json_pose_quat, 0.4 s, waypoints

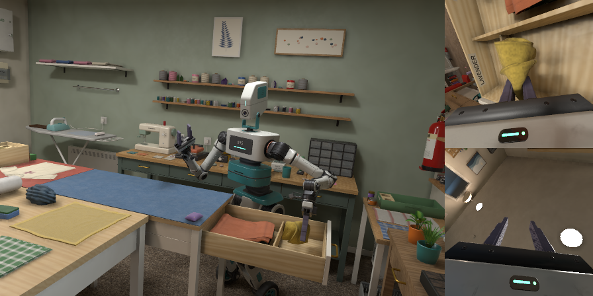R 504 -107 500, 49 57 66, -85 12 52, 60. L 305 618 80, 43 24 -87, -76 -43 -50, 16. Base. Camera 1539 1365 724, -66 -73 -17, -75 66 8
{"right": {"position": [0.504, -0.107, 0.500], "rotation": [0.627, -0.019, 0.409, 0.663], "gripper": 0.060}, "left": {"position": [0.305, 0.618, 0.080], "rotation": [0.221, -0.834, 0.488, -0.129], "gripper": 0.016}, "base": [0.000, 0.000, 0.000]}

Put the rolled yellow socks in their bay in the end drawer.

{"right": {"rotation": [0.626, -0.019, 0.409, 0.664]}, "left": {"position": [0.305, 0.620, 0.070], "rotation": [0.222, -0.834, 0.488, -0.130], "gripper": 0.011}}
